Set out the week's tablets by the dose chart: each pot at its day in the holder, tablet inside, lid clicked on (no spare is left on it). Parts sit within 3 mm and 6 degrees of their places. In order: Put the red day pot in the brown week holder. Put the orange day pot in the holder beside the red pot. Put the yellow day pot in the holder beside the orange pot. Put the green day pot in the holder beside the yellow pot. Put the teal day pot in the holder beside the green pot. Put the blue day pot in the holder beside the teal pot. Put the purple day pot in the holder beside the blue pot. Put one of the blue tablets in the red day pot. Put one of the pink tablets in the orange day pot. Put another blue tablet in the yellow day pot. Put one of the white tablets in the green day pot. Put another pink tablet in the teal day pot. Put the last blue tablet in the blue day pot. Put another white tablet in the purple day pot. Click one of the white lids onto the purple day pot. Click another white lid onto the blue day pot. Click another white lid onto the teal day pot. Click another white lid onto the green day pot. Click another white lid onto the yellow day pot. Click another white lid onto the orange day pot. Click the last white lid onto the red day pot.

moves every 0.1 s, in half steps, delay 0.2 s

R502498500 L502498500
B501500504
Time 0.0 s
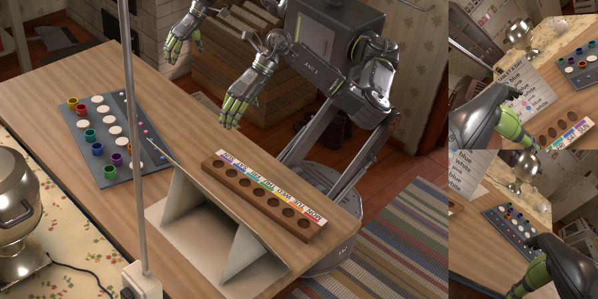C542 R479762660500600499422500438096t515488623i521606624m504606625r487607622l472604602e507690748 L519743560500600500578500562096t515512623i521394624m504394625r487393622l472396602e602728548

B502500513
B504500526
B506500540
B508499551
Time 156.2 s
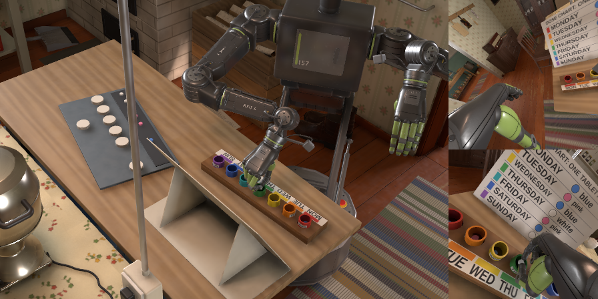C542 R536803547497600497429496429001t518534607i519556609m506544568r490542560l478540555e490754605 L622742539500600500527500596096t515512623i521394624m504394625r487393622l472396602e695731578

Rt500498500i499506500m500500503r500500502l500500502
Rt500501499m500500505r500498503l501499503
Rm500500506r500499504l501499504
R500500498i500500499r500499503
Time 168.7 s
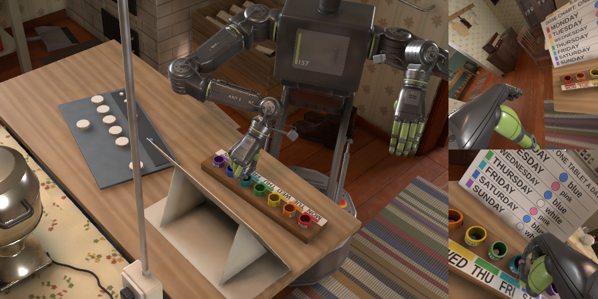C542 R526802557497600497429496429001t518534607i519557608m507543568r490541560l479541554e480753614 L622742539500600500527500596096t515512623i521394624m504394625r487393622l472396602e695731578

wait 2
Rt500502499i500499499
Rt501500500i500499500
Rt500498500i500502500
Rt500495500i500504500
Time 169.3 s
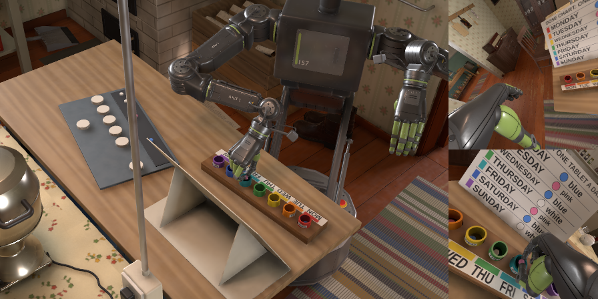C542 R526803557497600497429496429001t518534607i519557608m507543568r490541560l479541554e480753615 L622742539500600500527500596096t515512623i521394624m504394625r487393622l472396602e695731578

Rt500497500i500506500m500500501r500500501l500500501
Rt500499500i499504500m500500503r500499503l500500502
Rm500500505r500498503
Rr500499503l500500502
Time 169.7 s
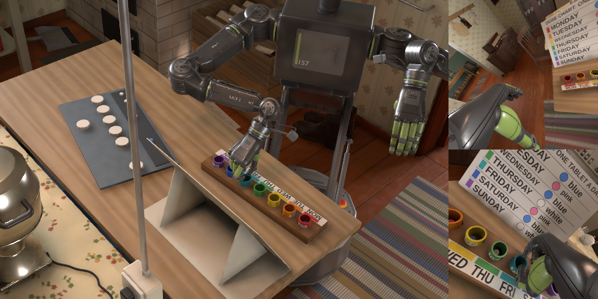C542 R526803557497600497429496429007t518531607i519562608m507543569r490541561l479541555e480753615 L622742539500600500527500596096t515512623i521394624m504394625r487393622l472396602e695731578

R502496499m500500503r500500502
R502488499r500500502l500500502
R499476498r500500502
R496466501500502500500l500499501
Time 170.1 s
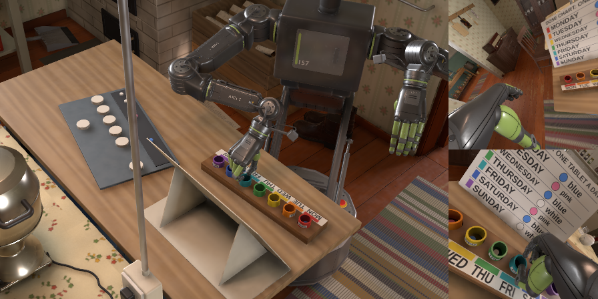C542 R526801557497600497429496429007t518531607i518562608m507543574r490540565l478540558e480753614 L622742539500600500527500596096t515512623i521394624m504394625r487393622l472396602e695731578

R481468512502504500500
R456478526502506500500l500499501
R436488540500508500500e447484565
R421496550500510500500e440484584
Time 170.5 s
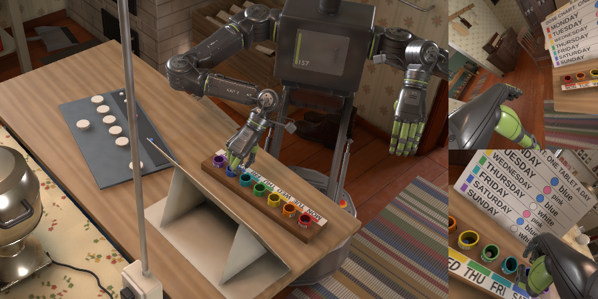C542 R521795560497600497427496431007t518531607i518562608m507543574r490540566l478539559e476750618 L622742539500600500527500596096t515512623i521394624m504394625r487393622l472396602e695731578

R414500555500510500500l501500500e443482595
R414502557502510500500
R414500555502510500500
R414500555502512500500
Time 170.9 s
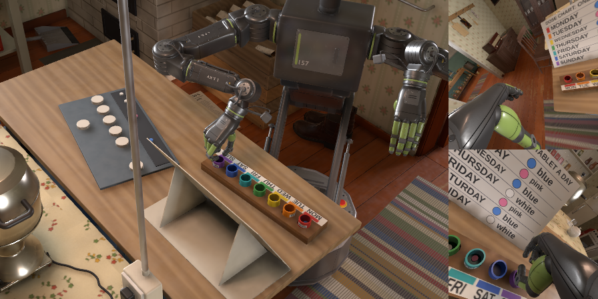C542 R502794572497600497422496437007t518531607i518562608m507543574r490540566l479539559e464746637 L621742539500600500527500596096t515512623i521394624m504394625r487393622l472396602e695731578

R414500557500512500500
R414500557500510500500
R412500554501510502500
R414500555501510502500
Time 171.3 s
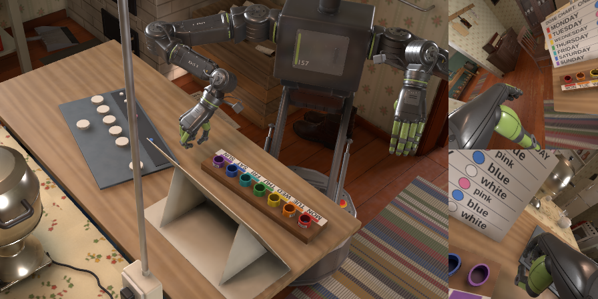C542 R483794585497600497418496444007t518531607i518562608m507543574r490540566l479539559e458743660 L622742539500600500527500596096t515512623i521394624m504394625r487393622l472396602e695731578

R414500555500512500500
R414500557500512500500
R419504552500510500500
R429510544500508500500
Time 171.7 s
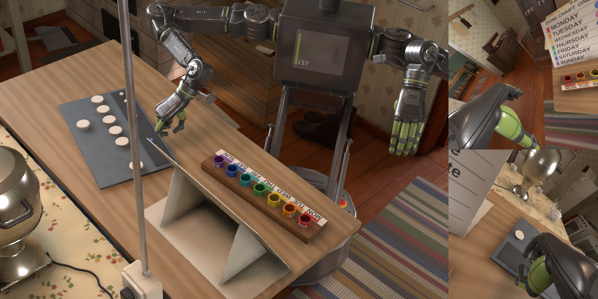C542 R463794598496600498413496451007t518531607i518562608m507543574r490540566l479539559e459737681 L622742539500600500527500596096t515512623i521394624m504394625r487393622l472396602e695731578

R449522532502506500500
R468532519502504500500
R483534508
R496528501500502502500
